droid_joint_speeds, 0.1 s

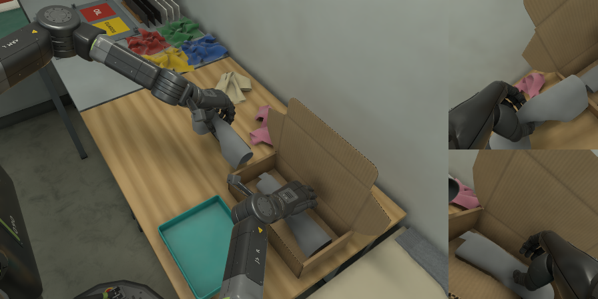R joints 56 34 -74 83 12 -46 69, 630 -147 63, 34 7 -94, 94 5 34, 35, tips 15 24 124, 21 74 125, 4 74 125, -12 73 122, -27 76 110. L joints 88 35 -102 95 41 -59 78, 584 134 146, 14 0 -99, -99 1 -14, 33, tips 16 -20 125, 21 -69 126, 4 -68 126, -13 -65 121, -28 -62 109. Torso joints 381. Base. Camera 218 -460 841, 35 55 -76, 84 -54 0

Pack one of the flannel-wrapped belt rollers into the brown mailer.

[0.00, -0.01, -0.02, 0.02, -0.05, -0.07, -0.01, 0.67, -0.001, 0.009, 0.001, 0.000, -0.010, 0.001, 0.000, -0.017, 0.000, 0.000, 0.000, 0.000, 0.000, 0.000, 0.000, 0.00, 0.00, 0.00, 0.00, 0.00, 0.00, 0.00, 0.81, 0.000, 0.000, 0.000, 0.000, 0.000, 0.000, 0.000, 0.000, 0.000, 0.000, 0.000, 0.000, 0.000, 0.000, 0.000, 0.000, 0.000, 0.000, 0.00]
